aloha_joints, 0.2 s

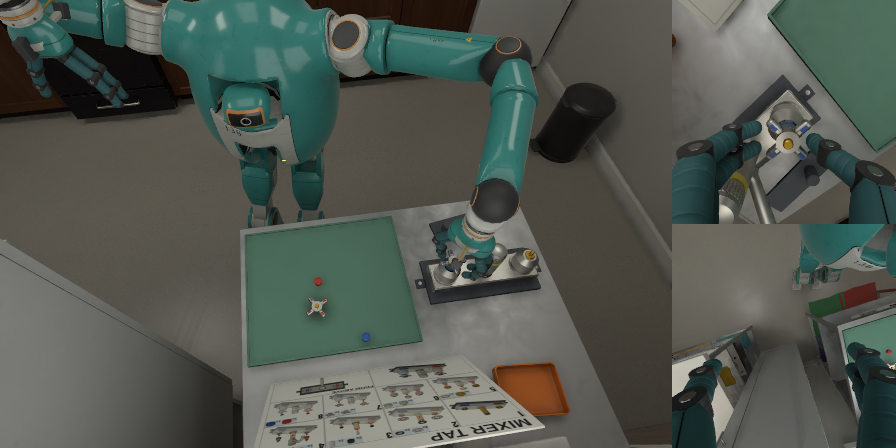R joints 121 87 -65 117 132 -110 -23, 289 -247 389, 0 0 -100, 0 100 0, 126, tips 0 -75 146, 12 74 147, -12 74 147. L joints 70 95 -68 90 -78 80 -109, 420 511 120, 0 -1 -100, -50 -87 1, 46, tips 0 32 145, 12 -31 146, -12 -31 146. Torso joints 484. Base. Camera 795 306 877, -50 -7 -86, -13 99 -1
[1.214, 1.663, -1.195, 1.569, -1.363, 1.403, -1.902, 0.36, 0.000, 0.032, 0.145, 0.012, -0.031, 0.146, -0.012, -0.031, 0.146, 2.104, 1.510, -1.140, 2.040, 2.300, -1.918, -0.409, 1.00, 0.000, -0.075, 0.146, 0.012, 0.074, 0.147, -0.012, 0.074, 0.147, 0.484, 0.000, 0.000, 0.000]

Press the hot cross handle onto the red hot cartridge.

[1.241, 1.667, -1.179, 1.575, -1.359, 1.443, -1.888, 0.37, 0.000, 0.032, 0.145, 0.012, -0.032, 0.146, -0.012, -0.032, 0.146, 2.104, 1.511, -1.140, 2.040, 2.300, -1.918, -0.410, 1.00, 0.000, -0.075, 0.146, 0.012, 0.074, 0.147, -0.012, 0.074, 0.147, 0.484, 0.000, 0.000, 0.000]
